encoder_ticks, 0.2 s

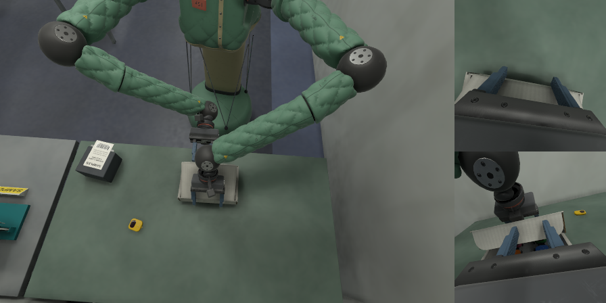R joints 100 10 -129 116 -2 -94 -52, 755 108 120, 99 14 -5, 14 -99 0, 50. L joints 104 34 -124 100 62 -56 -93, 898 163 59, 52 7 -85, 14 -99 0, 90. Torso joints 583. Base. Camera 1051 251 922, -40 -6 -92, -21 98 2
3187,2166,580,3366,2027,979,1455,50,3234,2432,639,3182,2753,1412,995,90,583,0,0,2048

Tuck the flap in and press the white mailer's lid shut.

3159,2171,589,3351,2000,970,1439,50,3230,2436,634,3204,2668,1408,1056,90,584,0,0,2048
